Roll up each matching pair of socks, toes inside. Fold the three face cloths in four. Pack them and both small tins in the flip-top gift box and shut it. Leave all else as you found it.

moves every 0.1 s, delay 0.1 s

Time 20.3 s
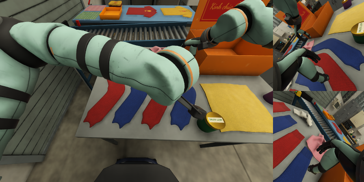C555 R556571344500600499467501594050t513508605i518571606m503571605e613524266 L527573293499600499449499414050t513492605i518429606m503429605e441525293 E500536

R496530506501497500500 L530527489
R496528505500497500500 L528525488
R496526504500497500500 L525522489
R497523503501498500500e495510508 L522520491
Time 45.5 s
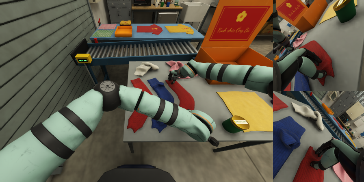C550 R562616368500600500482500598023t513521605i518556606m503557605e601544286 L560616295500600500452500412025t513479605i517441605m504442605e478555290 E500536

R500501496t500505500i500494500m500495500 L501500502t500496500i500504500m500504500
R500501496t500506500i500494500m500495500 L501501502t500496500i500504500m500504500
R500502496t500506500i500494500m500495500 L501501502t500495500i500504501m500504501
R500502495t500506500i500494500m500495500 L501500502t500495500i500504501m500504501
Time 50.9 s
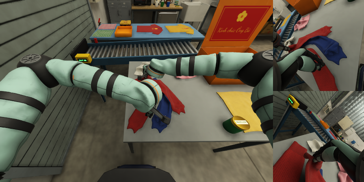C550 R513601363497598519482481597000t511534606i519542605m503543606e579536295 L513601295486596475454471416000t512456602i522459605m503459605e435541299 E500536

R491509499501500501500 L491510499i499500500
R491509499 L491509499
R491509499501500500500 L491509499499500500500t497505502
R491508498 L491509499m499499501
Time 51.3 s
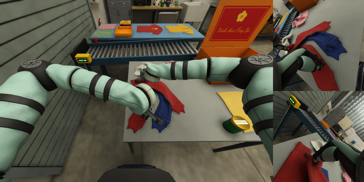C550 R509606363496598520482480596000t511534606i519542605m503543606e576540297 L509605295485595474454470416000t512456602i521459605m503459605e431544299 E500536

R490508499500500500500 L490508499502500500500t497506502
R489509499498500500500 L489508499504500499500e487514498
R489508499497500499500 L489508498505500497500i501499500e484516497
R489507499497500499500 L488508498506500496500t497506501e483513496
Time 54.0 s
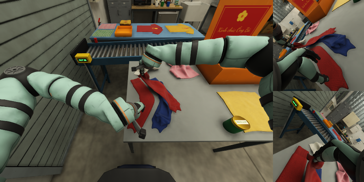C550 R508587356499600508482492598000t511534606i519542605m503543606e577525294 L502602296500600500452500412053t511494605i519428605m503428606e419548296 E500536

R515477491498500499500 L502495499t501499500i499500500
R517477491498501499500 L503495499m501500500
R519476491498501500500 L503494499t501499500
R520476490498501500500 L503495499
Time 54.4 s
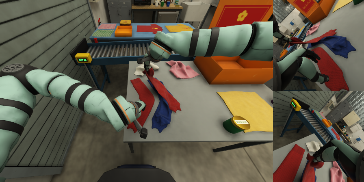C550 R515577352499600505483495598000t511534606i519542605m503543606e583519290 L503600296500600500452500412052t512493605i518428605m503428606e420546296 E500536

R522477490 L503496498t501500500
R524478490498502499500 L503496499
R525479490 L503495499
R526479491499502499500 L503495499
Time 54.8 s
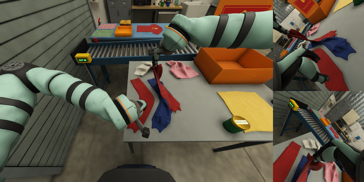C550 R524567348500600503484497599000t511534606i519542605m503543606e591514283 L504599297500600500452500412052t513493605i518428605m504428606e421545297 E500536

R527481491498502500500 L503496499
R527482492498502500500 L503497499
R528484493 L503497499
R528486494499502499500 L503496499
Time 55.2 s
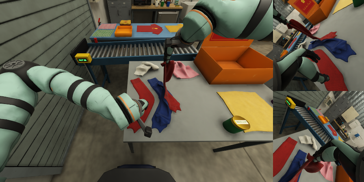C550 R536559345500600501487499599000t511534606i519542605m503543606e599511276 L505597297500600500452500412052t513493605i518428605m504428606e423544297 E500536

R528488495499502499500
R527490496499502500500 L502497499
R528492498500503500500 L502497499
R530494499500503499500 L502497498
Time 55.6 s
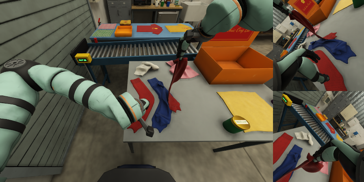C550 R549555343500600500490500599000t511534606i519542605m503543606e607511269 L507597297500600500452500412052t513493605i518428605m504428606e424543297 E500536

R533496500500503499500 L502497498
R537496501500504500500 L501497499
R540495501500505500500 L501497499
R541495501500505499500 L501498499
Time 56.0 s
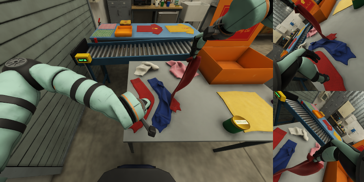C550 R562553343500600500494500600000t511534606i519542605m503543606e613513262 L508596296500600500452500412052t513493605i518428605m504428606e425542298 E500536

R540496502500505499500 L501498499
R539497502500505500500 L501498499
R535497502500505500500i494472482 L501498499
R530496503500504499500e502500496 L501498499
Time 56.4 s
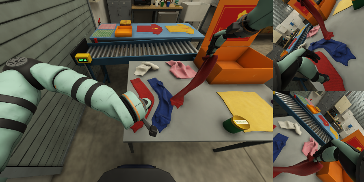C550 R580552344500600500501500600000t511534606i519542605m503543606e618516256 L508596297500600500452500412052t513493605i518428605m504428606e426542298 E500536

R523496503500503499500e500498499
R515497503500503499500 L500498499
R508500504 L501498499
R503504506
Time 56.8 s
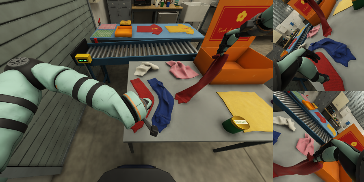C550 R592552346500600499507501600000t511534606i519542605m503543606e619516255 L509596297500600500452500412052t513493605i518428605m504428606e426542298 E500536

R499509509 L501498499
R496515513501499500500 L502498499
R495522515501498500500 L501499500
R495527517 L501499500
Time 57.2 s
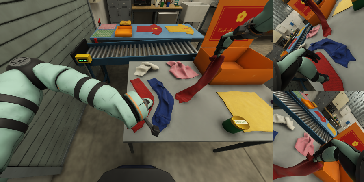C550 R594557351500600499507501600000t511534606i519542605m503543606e618517258 L510596297500600500452500412052t513493605i518428605m504428606e427542298 E500536

R495531519501498500500 L501499500
R494533520501497500500 L501498500
R494534520 L501498500
R494534519500498500500 L501498500
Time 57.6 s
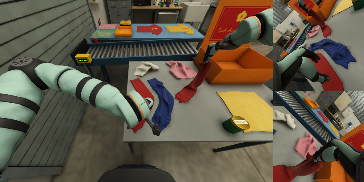C550 R592569359500600500504500600000t511534606i519542605m503543606e615522266 L511596297500600500452500412052t513493605i518428605m504428606e428542298 E500536

R494532518
R495529516501498500500 L500499500
R496524513 L501499500
R497518510501499499500
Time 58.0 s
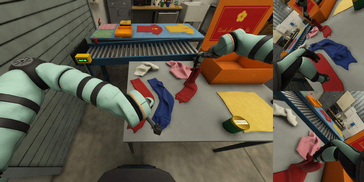C550 R590586368500600499501501600000t511534606i519542605m503543606e610529275 L511596298500600500452500412052t513493605i518428605m504428606e429542298 E500536

R497512507
R497504503501499500500
R499499499
hold
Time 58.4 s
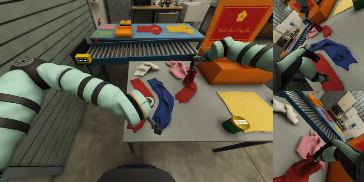C550 R589592372500600500499500600000t511534606i519542605m503543606e608533278 L512596298500600500452500412052t513493605i518428605m504428606e429542298 E500536

hold
R499498499
hold
L498499499
hold
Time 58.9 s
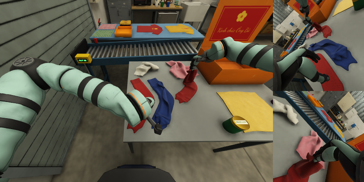C550 R589592372500600500499500600000t511534606i519542605m503543606e608533278 L512596298500600500452500412052t513493605i518428605m504428606e429542298 E500536

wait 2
R498498499
R496498498 B500498500
R494498498 B500495500
R493498498 B500492501
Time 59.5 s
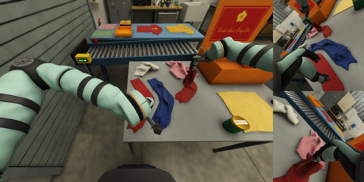C550 R589592372500600500499500600000t511534606i519542605m503543606e608533278 L511596298500600500452500412052t513493605i518428605m504428606e429542298 E500536

R491498498 B501490501
R489498498 B501489500
R487499498 B500487500
R485498498 B500486501
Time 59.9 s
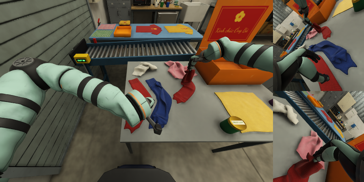C550 R585592372500600500499500600000t511534606i519542605m503543606e608533279 L512596298500600500452500412052t513493605i518428605m504428606e429543299 E500536

R485497497 B501485501
R486498497500501500500e493497505 B501485501
R487499498i494472482e492498507 B501486501
R486498498e493499506 B501487501
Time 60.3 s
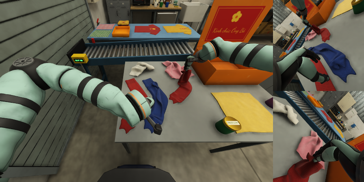C550 R579592371500600500500500600000t511534606i519542605m503543606e605531280 L511596298500600500452500412052t513493605i518428605m504428606e429542298 E500536

R487498498 B500488501
R489497498 B500490500
R492496498 B501492500
R494498498 B501495500
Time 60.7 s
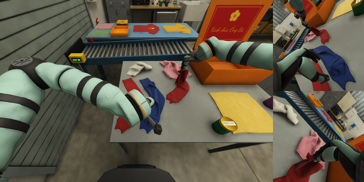C550 R574591371500600500500500600000t511534606i519542605m503543606e604530281 L511595298500600500452500412052t513493605i518428605m504428606e429542298 E500536

hold
hold
hold
hold
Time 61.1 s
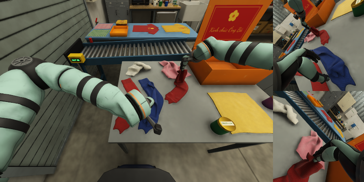C550 R572592370500600500500500600000t511534606i519542605m503543606e603530281 L511595298500600500452500412052t513493605i518428605m504428606e429542298 E500536

hold
hold
hold
hold
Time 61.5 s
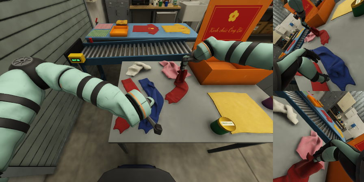C550 R573592371500600500500500600000t511534606i519542605m503543606e603530281 L511595298500600500452500412052t513493605i518428605m504428606e429542298 E500536

L509499508500503500500
L519500517500506500500
L526501524500508500500
L531502528500509499500
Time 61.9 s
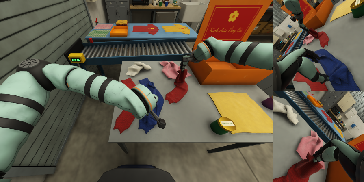C550 R573591371500600500500500600000t511534606i519542605m503543606e603530281 L517596303499600500447499415052t513493605i518428605m504428606e431544299 E500536

L534502531501510499500
L535501532501511499500
L535502531501510499500
L533503529501508498500
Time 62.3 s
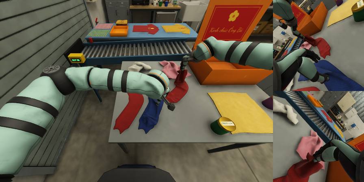C550 R573592370500600500500500600000t511534606i519541605m503543606e603530281 L531597315499600499436499424052t513493605i518428605m504428606e441549299 E500536

L529504526501506498500
L526505521501504499500
L522508517501502499500
L519512513
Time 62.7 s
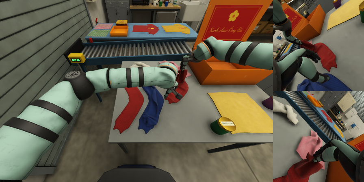C550 R573591370500600500500500600000t511534606i519541605m503543606e603530281 L545600328499600499428499430052t513493605i518428605m504428606e454553298 E500536

L516517511
L514520510
L511519507
L507516504
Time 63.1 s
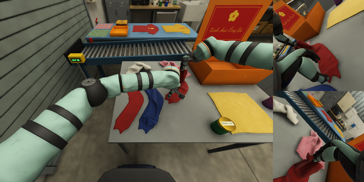C550 R573591370500600500500500600000t511534606i519541605m503543606e603530281 L552607332500600499428499431052t513493605i518428605m504428606e464558295 E500536

L503512501
L500508500
L499506499
L499505498
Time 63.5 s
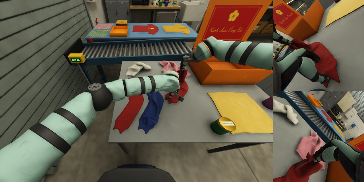C550 R572591370500600500500500600000t511534606i519541605m503543606e603530281 L554614334500600500428500430052t513493605i518428605m504428606e467562293 E500536

L499503498
L499502499
hold
hold
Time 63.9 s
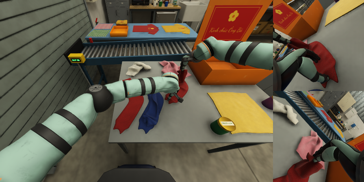C550 R573591371500600500500500600000t511534606i519541605m503543606e603530281 L554616334500600500428500430052t513493605i518428605m504429605e468563293 E500536

hold
Lt500496500i500505500m500505500
hold
Lt500496500i500505500m500505500
L498500498t500496500i500505500m500505500
Lt500496500i500505500m500505500
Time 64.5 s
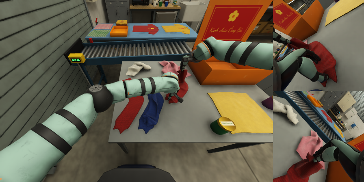C550 R573592371500600500500500600000t511534606i519541605m503543606e603530281 L554616334501600500428501430045t513490605i518432605m504433605e468563292 E500536

Lt500496500i500505500m500505500
Lt500496500i500505500m500504500
Lt500496500i500505500m500504500
Lt500495500i500504500m500504500
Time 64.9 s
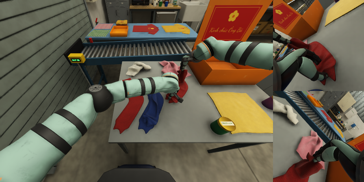C550 R573591371500600500500500600000t511534606i519541605m503543606e603530281 L554616334501600500428500430036t513486605i518438605m504438605e467563293 E500536

Lt500495500i500505500m500504500
Lt500495500m500504501
Lt500495500i500504500m500504501
Lt500495500i500505500m500504500
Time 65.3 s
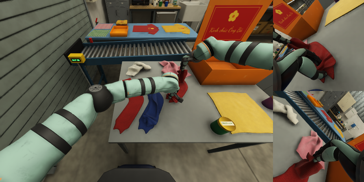C550 R573591371500600500500500600000t511534606i519541605m503543606e603530281 L554616334501600500428500430026t513481605i518443605m504443605e467563293 E500536

Lt500495500m500505500
Lt500495500i500505500m500505500
Lt500494500i500505500m500504500
Lt500494500i500505500m500505500
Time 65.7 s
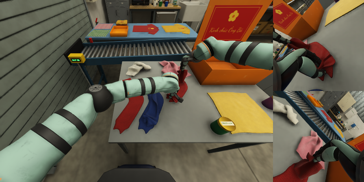C550 R573591371500600500500500600000t511534606i519541605m503543606e603530281 L554616334500600500428500430015t513476605i518447605m504449605e467563293 E500536

Lt500494500i500505500m500504500
Lt500494499i500505500m500505500
Lt500493499i500506500m500505500
L498500499t500493499i500506499m500505500
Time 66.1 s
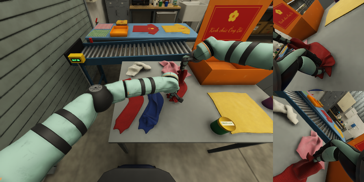C550 R573591371500600500500500600000t511534606i519541605m503543606e603530281 L554616334500600500428500430005t513471605i518452606m504454605e468563293 E500536

Lt500498499i500507498m500505499
Li500503499m500504499
Lt502480493i498512495m500505497
L499500498t504465484i497520490m500509494
Lt507457474i497527484m501513492
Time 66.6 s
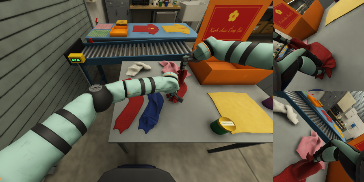C550 R572592371500600500500500600000t511534606i519541605m503543606e603530281 L554615334500600500428500430002t512472605i518456606m504457605e467563293 E500536

Lt507458474
hold
hold
Lm502514492
Lt507458474
L498501499i497528483
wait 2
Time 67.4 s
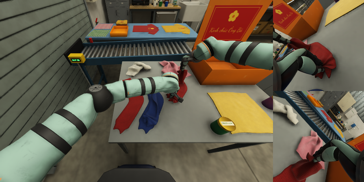C550 R573591371500600500500500600000t511534606i519541605m503543606e603530281 L554616334500600500428500430000t513469605i518456606m504457605e468563293 E500536

L499500499
hold
hold
L498501498
hold
hold
L499501499
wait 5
R497496499500499500500 L498492496
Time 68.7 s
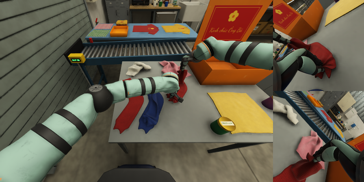C550 R573591371500600500500500600000t511534606i519541605m503543606e603530281 L554616334500600500428500430000t513469605i518456606m504457605e468563293 E500536

R495494499 L498482494500499500500
R492492498500498500500 L498474492500497500500m501515491
R491490497 L498470491500497500500
R490490497501498500500 L498469490500497500500
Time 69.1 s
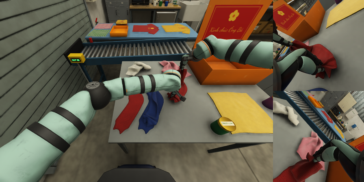C550 R571590370500600500499500600000t511534606i519541605m503543606e603529281 L554611332500600500429500429000t513468605i518455606m504456606e466560293 E500536

R489491498501497500500 L499471488500496501500
R487491498500497500500 L498474487500495501500
R485490498500497500500 L496477485500495500500
R481489498500496500500 L494477482500495500500
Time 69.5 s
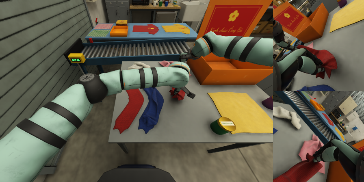C550 R566587370500600500494500600000t511534606i519541605m503543606e602527282 L553597328500600500434500425000t513468605i518455606m503456606e465553295 E500536

R478489497500496500500 L493477480500494500500
R477489497500496500500 L492478478500493500500e496481501
R477489497500496500500 L491480478500492500500i497530483
R478489497500497500500 L492482479499493500500
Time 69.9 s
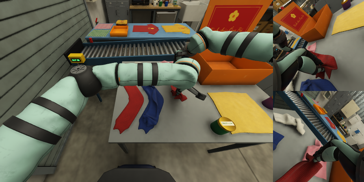C550 R558583370500600500488500599000t511534606i519541605m503543606e599526283 L551588320500600501441501419000t513468605i518455606m503456606e462546296 E500536

R479491497500497500500 L492484481499494501500
R483492498500497500500 L493486484500495501500
R487493498 L495490488500496500500m501516491
R493496498500499501500 L497494493
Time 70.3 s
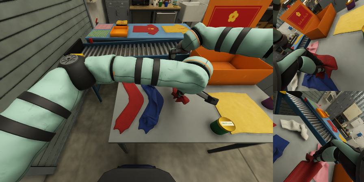C550 R550580369500600500484500599000t511534606i519541605m503543606e595524285 L548582313500600501449500414000t513468605i518456606m503457606e461539296 E500536

R497498499
Lm501516490
hold
L499498499
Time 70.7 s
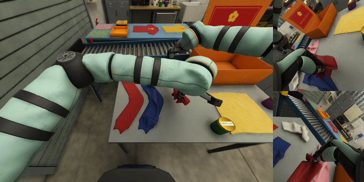C550 R547579369500600500483500599000t511534606i519541605m503543606e594524286 L547581310500600500451500413000t513469605i518456606m504457606e461537296 E500536

Li496530482
hold
hold
R489499496501500500500 L489499497499500501500
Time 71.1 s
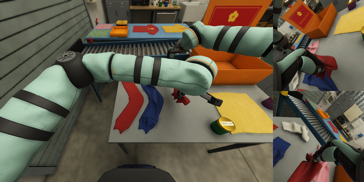C550 R547579369500600500483500599000t511534606i519541605m503543606e594524286 L547581310500600500451500413000t513469605i518456606m503457606e461537296 E500536

R478499494 L478499495498500501500
R469499493502500500500 L469499493498501501500
R463501492 L464500492498501501500
R460501491502500500500 L461500492497501502500
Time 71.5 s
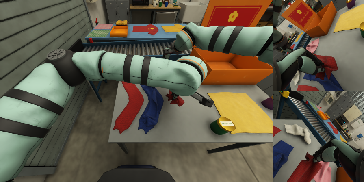C550 R539579367499600501483499599000t511534606i519541605m503543606e591523287 L539581309499600499450498413000t513469605i518456606m503457606e453537298 E500536

R458500491502500500500 L460500491497502502500
R459501491502500500500 L459500491497502502500
R460502491502499501500 L459501491496501503500
R462502491503499501500 L462501492496501503500t506458474
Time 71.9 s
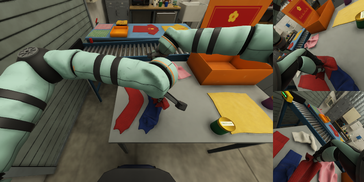C550 R522580364500600504483496599000t511534606i519541605m503543606e582522291 L522582305497600495448494415000t513469605i518456606m503457606e437536298 E500536

R465502492503500501500 L466501493496501503500
R472502494502500501500 L473501494497501502500
R478503496502500500500 L479502494497501502500
R485506497503500500500 L485505495496500503500
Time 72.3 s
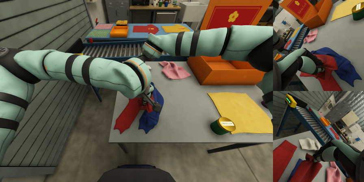C550 R508582362499600507483493598000t511534606i519541605m503543606e573522294 L509582303494599491447489416000t513469605i518456606m503457606e424535296 E500536

R490509498503500501500 L489507497496500503500t506458473e492508499
R493512499503500501500 L492511498497500503500e494514501
R494515499503500501500 L494515498497500502500e496514501
R494517499 L495517498497500502500
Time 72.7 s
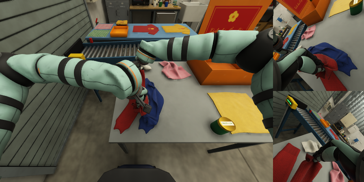C550 R502586361498599511483488598000t511534606i519541605m503543606e568525295 L502586301490598485447482417000t513468605i518457606m503458605e420538296 E500536

R494517499502500500500 L494518497497500502500
R494517498503500500500 L494517497497500502500
R494515498 L494516497
R494514498502500501500 L493514497499500501500
